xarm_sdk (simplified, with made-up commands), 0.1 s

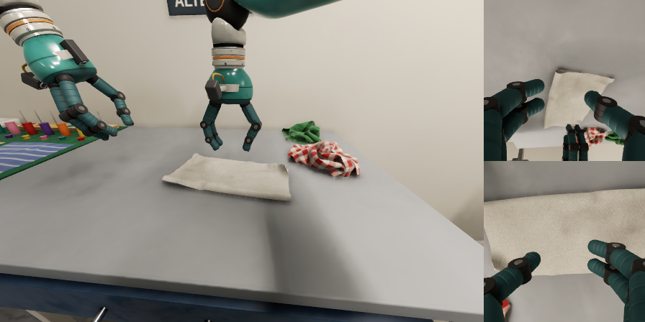R 530 66 853, 1 0 -100, 15 99 0, 51, tips 0 -35 146, 12 33 147, -12 34 147. L 489 295 901, 11 -38 -92, 99 5 10, 43, tips 0 31 146, 12 -30 147, -12 -30 146. Base. Head 6 29. Camera 193 9 992, 87 9 -48, 10 -100 0
right.set_servo_cartesian([529.7, 66.0, 853.2, 179.7, 0.3, 171.6])
right.set_gripper_position(347)
right.move_thumb(0.0, -35.0, 145.8)
right.move_index(11.5, 33.5, 147.0)
right.move_middle(-11.5, 33.5, 147.0)
left.set_servo_cartesian([489.2, 294.7, 901.0, 174.1, 22.6, 90.4])
left.set_gripper_position(292)
left.move_thumb(0.0, 30.8, 145.7)
left.move_index(11.5, -29.6, 146.6)
left.move_middle(-11.5, -29.7, 146.5)
base.move(0.0, 0.0, 0.0)
head.move(5.7, 28.5)

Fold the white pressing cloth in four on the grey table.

right.set_servo_cartesian([530.3, 71.3, 815.4, 179.8, 0.2, 171.6])
right.set_gripper_position(350)
right.move_thumb(0.0, -35.3, 145.8)
right.move_index(11.5, 33.8, 147.0)
right.move_middle(-11.5, 33.8, 147.0)
left.set_servo_cartesian([489.4, 294.9, 900.8, 174.1, 22.6, 90.4])
left.set_gripper_position(291)
left.move_thumb(0.0, 31.0, 145.7)
left.move_index(11.5, -29.8, 146.6)
left.move_middle(-11.5, -29.6, 146.4)
base.move(-0.2, 0.1, 0.0)
head.move(5.6, 28.4)
